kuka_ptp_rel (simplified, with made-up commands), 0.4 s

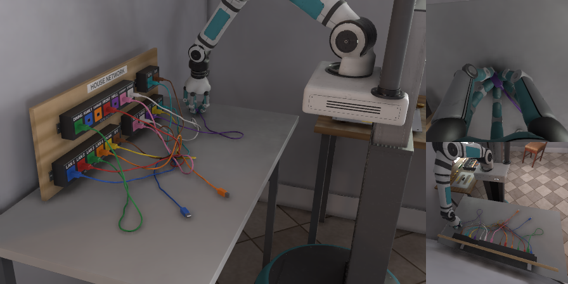R joints 15 54 91 -16 28 -125, 641 -186 19, 10 -16 -98, -55 81 -19, 27, tips 0 -24 147, 15 -4 147, 12 17 147, -12 16 147, -14 -4 147. Torso joints 731. Base. Camera -5 1532 707, 29 -86 -41, -94 -33 3

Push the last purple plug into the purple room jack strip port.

PTP_REL {A1 -2.45, A2 -4.75, A3 7.04, A4 -18.35, A5 -4.79, A6 19.49}
GRIP(0.6)
SET_thumb({thumb_x 0.0, thumb_y 21.0, thumb_z -13.5})
SET_index({index_x -27.7, index_y 9.1, index_z -24.9})
SET_middle({middle_x -16.3, middle_y -23.8, middle_z -22.2})
SET_ring({ring_x 17.1, ring_y -22.8, ring_z -22.1})
SET_little({little_x 28.5, little_y 9.0, little_z -23.9})
